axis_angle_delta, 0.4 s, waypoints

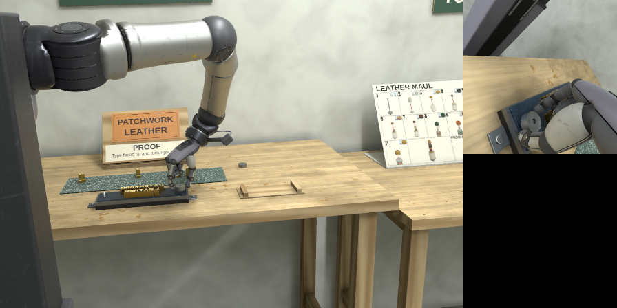R 366 -324 36, -2 6 -100, -41 91 6, 18, tips 12 19 104, 12 61 106, 6 37 53, -9 36 46. Base. Camera -750 -312 435, 95 -12 -28, -14 -99 -3

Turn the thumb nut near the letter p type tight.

position: 0.0 0.1 0.0; rotation: 0.01 0.00 1.00 59.3; gripper: 1.7; thumb: 0.0 0.0 0.0; index: 0.0 0.0 -0.1; middle: -0.1 -0.1 0.8; ring: 0.0 -0.2 0.7
base: 0.0 0.0 0.0
